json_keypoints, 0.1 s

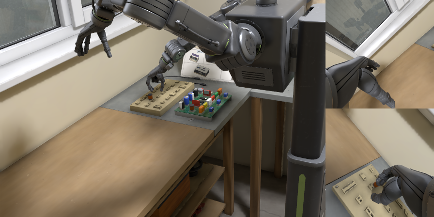R 592 -182 91, -1 1 -100, 97 22 -1, 30, tips 13 18 104, 20 60 105, 5 61 105, -8 34 55, -17 33 50. L 502 267 416, 0 0 -100, -100 0 0, 81, tips 13 10 103, 18 -89 104, 3 -90 105, -11 -90 102, -24 -88 86. Base. Camera -308 1170 796, 49 -75 -44, -86 -51 -9
{"right": {"points": [593.0, -183.2, 211.1, 567.3, -188.0, 91.4, 615.8, -176.9, 90.8], "thumb": [13.1, 18.1, 104.3], "index": [20.1, 60.3, 105.3], "middle": [5.1, 60.6, 105.0], "ring": [-8.0, 34.2, 55.3], "little": [-17.4, 33.1, 50.0]}, "left": {"points": [502.6, 266.5, 536.1, 452.2, 266.4, 416.2, 552.8, 266.6, 416.0], "thumb": [12.6, 10.3, 103.3], "index": [17.7, -89.0, 104.3], "middle": [3.4, -89.5, 105.2], "ring": [-10.6, -90.1, 102.1], "little": [-23.7, -87.9, 85.7]}, "base": [0.0, 0.0, 0.000]}

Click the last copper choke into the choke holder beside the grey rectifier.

{"right": {"points": [629.4, -185.6, 204.7, 604.1, -187.9, 84.8, 653.9, -182.5, 84.6], "thumb": [13.2, 18.8, 104.3], "index": [19.4, 60.5, 105.3], "middle": [5.1, 60.8, 105.0], "ring": [-8.0, 34.3, 54.7], "little": [-17.7, 33.1, 49.5]}, "left": {"points": [503.1, 267.0, 535.8, 452.5, 266.8, 415.9, 553.1, 266.9, 415.7]}, "base": [0.0, 0.1, 0.000]}
